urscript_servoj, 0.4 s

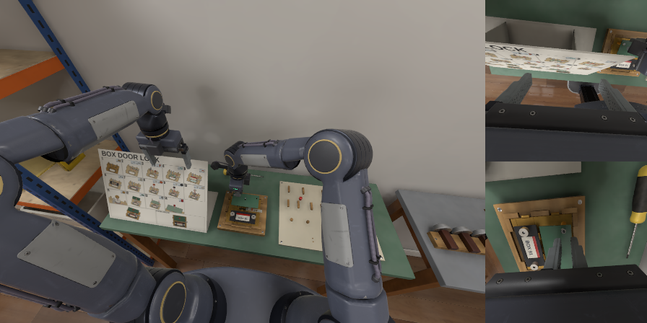R joints -31 57 8 83 -29 55 -34, 453 88 950, 0 0 -100, 100 -1 0, 15. L joints 1 6 0 97 -21 77 3, 404 300 1152, 0 0 -100, 0 -100 0, 110. Torso joints 577. Base. Camera 51 14 1590, 66 10 -74, 14 -99 0
servoj([-0.5377, 1.0001, 0.1468, 1.4523, -0.4985, 0.9648, -0.5931]) # right
rq_move(221) # right
servoj([0.0192, 0.1118, 0.0004, 1.6849, -0.3583, 1.3525, 0.0609]) # left
rq_move(0) # left
set_torso([0.577])
set_base([0.000, 0.000, 0.0000])

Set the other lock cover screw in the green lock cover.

servoj([-0.3565, 0.8605, 0.1243, 1.6049, -0.5280, 0.9039, -0.7432]) # right
rq_move(212) # right
set_base([0.000, 0.000, 0.0002])
